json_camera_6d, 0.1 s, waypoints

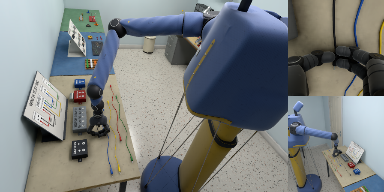R -308 265 1210, -12 80 58, 95 -7 29, 1, tips 0 -14 157, 15 8 159, -15 11 159. Base. Camera 1017, 13 -76 -64
{"arm": {"position": [-0.308, 0.265, 1.210], "rotation": [-0.276, -0.590, 0.758, 0.954, -0.073, 0.291], "gripper": 0.001, "thumb": [0.000, -0.014, 0.157], "index": [0.015, 0.008, 0.159], "middle": [-0.015, 0.011, 0.159]}, "base": [0.000, 0.000, 0.000]}

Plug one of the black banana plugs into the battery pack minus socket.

{"arm": {"position": [-0.308, 0.266, 1.211], "rotation": [-0.269, -0.591, 0.761, 0.956, -0.066, 0.287], "gripper": 0.000, "thumb": [0.000, 0.001, 0.149], "index": [0.015, -0.004, 0.153], "middle": [-0.015, -0.002, 0.152]}, "base": [0.000, 0.000, 0.000]}
